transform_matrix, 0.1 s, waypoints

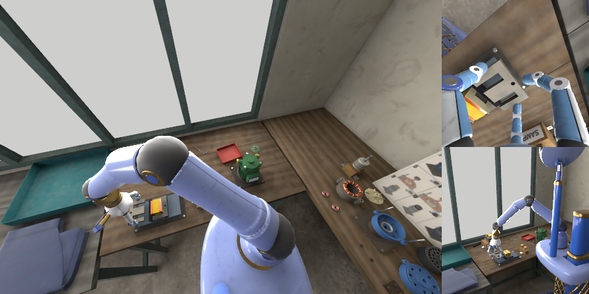R 229 518 72, -2 10 -99, 80 59 5, 78, tips 0 -61 146, 19 11 142, -49 33 146. Base. Camera 15 143 755, 61 -7 -79, -11 -99 0
matrix: -0.595 0.803 -0.016 0.229 0.798 0.594 0.101 0.518 0.090 0.047 -0.995 0.072; gripper: 0.078; thumb: 0.000 -0.061 0.146; index: 0.019 0.011 0.142; middle: -0.049 0.033 0.146
base: 0.000 0.000 0.000

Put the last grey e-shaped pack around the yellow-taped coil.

matrix: -0.598 0.802 -0.018 0.229 0.797 0.597 0.091 0.505 0.084 0.041 -0.996 0.069; gripper: 0.063; thumb: 0.000 -0.039 0.145; index: 0.019 0.011 0.141; middle: -0.028 0.003 0.141
